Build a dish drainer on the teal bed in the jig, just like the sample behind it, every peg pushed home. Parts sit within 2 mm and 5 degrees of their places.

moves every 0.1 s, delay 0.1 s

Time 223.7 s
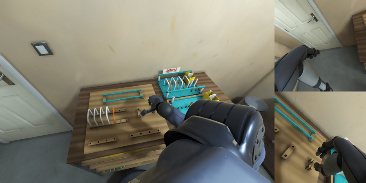C548 R520655357499598520466481592018t515530624i523563625m506564625r491540566l479539560e594614279 L385581245500600500566500425096t515512623i521394624m504394625r487393622l472396602e388585167 E459549

R443499497499466501500
R443499497498466501500
R443499498498465501500
R444499498498465501500
R445499499498466501500
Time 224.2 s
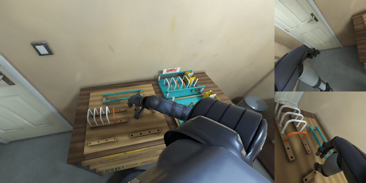C548 R492655354489598514422483560018t515530624i523563625m506564625r491540566l479539560e591609304 L385581245500600500566500425096t515512623i521394624m504394625r487393622l472396602e388585167 E459549

R445499499498467501500
R445498499498467501500
R446498499498468502500
R452497500498472502500
R461497500499477501500
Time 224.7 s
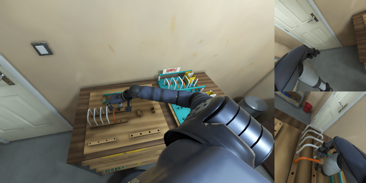C548 R463655352484599502401484505018t515530624i523563625m506564625r491540566l479539560e570604330 L385581245500600500566500425096t515512623i521394624m504394625r487393622l472396602e388585167 E459549

R475497500499485501500
R488498500500493501500
R496499500500498501500
hold
hold
